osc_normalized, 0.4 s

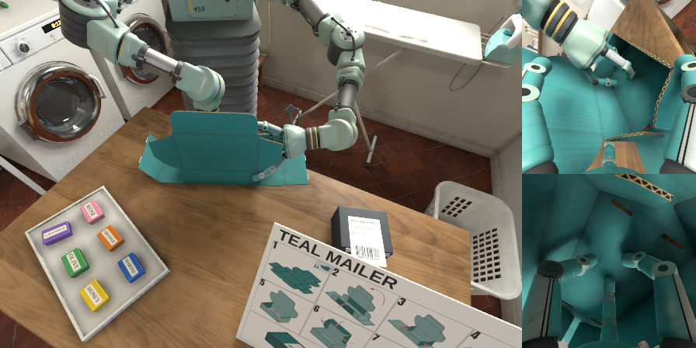R 562 -51 841, 24 -4 -97, -96 16 -25, 38, tips 0 -27 147, 23 13 147, -23 14 146. L 576 66 915, -17 -95 -26, -83 28 -48, 142, tips 0 92 140, 73 -42 144, -78 -44 142. Base. Camera 1059 -16 1466, -57 13 -81, 16 99 5

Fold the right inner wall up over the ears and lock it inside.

[0.000, 0.000, 0.000, 0.000, 0.000, 0.000, 0.32, 0.000, 0.000, 0.000, 0.000, 0.000, 0.000, -0.007, -0.001, 0.000, 0.000, 0.000, 0.000, 0.000, 0.000, 0.000, -1.00, 0.000, 0.000, 0.000, 0.006, -0.005, -0.006, -0.001, -0.008, 0.001, 0.000, 0.000, 0.000]
